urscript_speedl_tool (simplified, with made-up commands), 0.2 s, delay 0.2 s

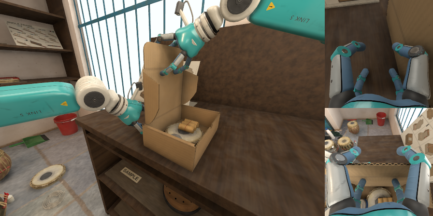R 9 -10 406, -68 53 51, 72 60 35, 93, tips 0 -53 123, 53 0 123, 0 53 123, -52 0 123. L -54 199 397, 54 62 56, 81 -56 -17, 72, tips 0 43 123, 43 0 123, 0 -43 123, -43 0 123. Base. Head -5 21. Camera 246, 0 35 94, 100 0 0

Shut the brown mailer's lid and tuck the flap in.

right: speedl(in_tool([-0.012, 0.011, -0.013, 0.72, 0.72, 0.00]), a=5)
right: rq_move(68)
right: set_thumb([0.000, 0.000, 0.000])
right: set_index([0.000, 0.000, 0.000])
right: set_middle([0.000, 0.000, 0.000])
right: set_ring([0.000, 0.000, 0.000])
left: speedl(in_tool([0.000, 0.000, 0.000, 0.00, 0.00, 0.00]), a=5)
left: rq_move(108)
left: set_thumb([0.000, 0.000, 0.000])
left: set_index([0.000, 0.000, 0.000])
left: set_middle([0.000, 0.000, 0.000])
left: set_ring([0.000, 0.000, 0.000])
set_base([0.000, 0.000, 0.00])
set_head([0.00, 0.00])
